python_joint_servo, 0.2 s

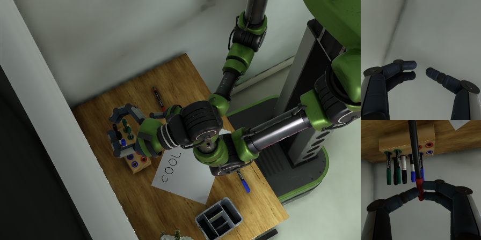R joints -42 -4 99 -67 -88 -27, 540 -54 169, 86 0 -51, 0 100 1, 4, tips 0 -11 128, 12 10 131, -12 10 131. L joints -7 50 124 -1 -107 -86, 660 70 708, 66 -70 -27, 64 71 -30, 17, tips 0 18 130, 12 -16 131, -12 -16 131. Torso joints 677. Base. Camera 680 572 1962, -14 -33 -93, -91 40 -1
right.servo_j([-0.727, -0.071, 1.728, -1.162, -1.538, -0.463])
right.gripper.move(0.004)
right.move_thumb(0.000, -0.011, 0.128)
right.move_index(0.012, 0.010, 0.131)
right.move_middle(-0.012, 0.010, 0.131)
left.servo_j([-0.114, 0.867, 2.161, -0.022, -1.867, -1.506])
left.gripper.move(0.017)
left.move_thumb(0.000, 0.018, 0.130)
left.move_index(0.012, -0.016, 0.131)
left.move_middle(-0.012, -0.016, 0.131)
torso.move(0.677)
base.move(0.000, 0.000, 0.000)

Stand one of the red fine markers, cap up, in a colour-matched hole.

right.servo_j([-0.728, -0.068, 1.719, -1.176, -1.533, -0.440])
right.gripper.move(0.000)
right.move_thumb(0.000, -0.007, 0.126)
right.move_index(0.012, 0.005, 0.128)
right.move_middle(-0.012, 0.004, 0.128)
